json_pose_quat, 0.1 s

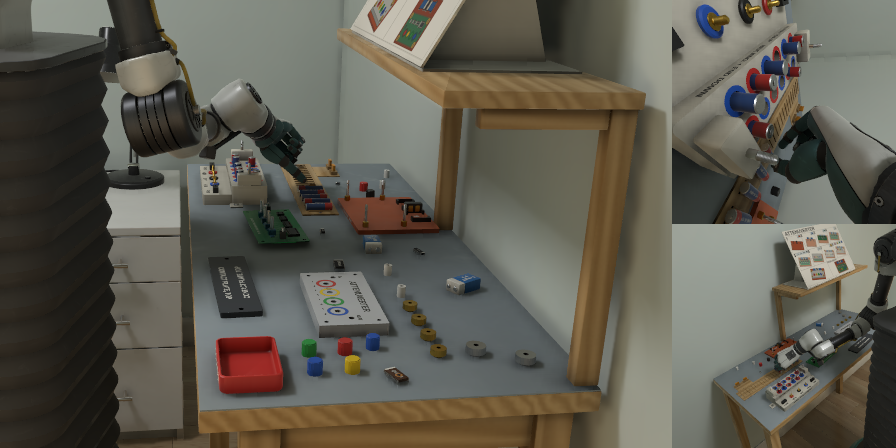R 398 -420 41, 16 -67 -72, 96 27 -4, 6, tips 15 31 125, 15 61 125, 7 44 74, -10 40 66, -22 39 59. Base. Camera -1236 -644 474, 95 9 -31, 10 -99 4
{"arm": {"position": [0.398, -0.420, 0.041], "rotation": [0.288, 0.555, 0.743, -0.239], "gripper": 0.006, "thumb": [0.015, 0.031, 0.125], "index": [0.015, 0.061, 0.125], "middle": [0.007, 0.044, 0.074], "ring": [-0.010, 0.040, 0.066], "little": [-0.022, 0.039, 0.059]}, "base": [0.000, 0.000, 0.000]}

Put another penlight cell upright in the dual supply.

{"arm": {"position": [0.399, -0.420, 0.040], "thumb": [0.015, 0.032, 0.125], "little": [-0.021, 0.039, 0.059]}}
